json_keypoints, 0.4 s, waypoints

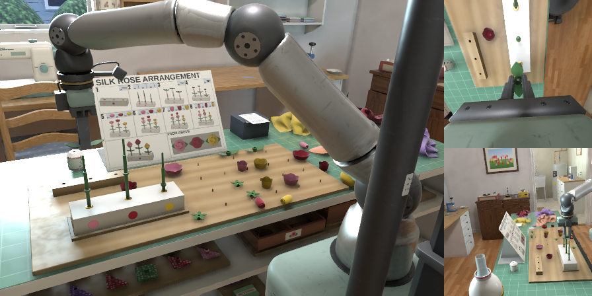R 431 489 221, 0 0 -100, -100 -1 0, 15. Camera -359 564 526, 82 -43 -39, -45 -89 3
{"arm": {"points": [430.9, 489.4, 340.6, 448.9, 488.9, 220.7, 413.6, 488.7, 220.6]}}

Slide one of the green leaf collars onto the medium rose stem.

{"arm": {"points": [424.4, 497.4, 338.6, 441.1, 497.2, 218.6, 408.1, 497.1, 218.6]}}
